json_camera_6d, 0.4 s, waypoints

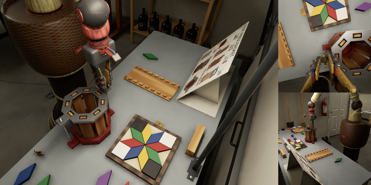R -127 -35 718, -2 65 76, -68 55 -49, 21. Base. Camera 719, 3 -66 -75
{"arm": {"position": [-0.127, -0.035, 0.718], "rotation": [0.732, 0.527, -0.432, -0.681, 0.547, -0.487], "gripper": 0.021}, "base": [0.000, 0.000, 0.000]}

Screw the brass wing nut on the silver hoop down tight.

{"arm": {"position": [-0.127, -0.035, 0.718], "rotation": [0.733, 0.526, -0.432, -0.680, 0.548, -0.487], "gripper": 0.048}, "base": [0.000, 0.000, 0.000]}
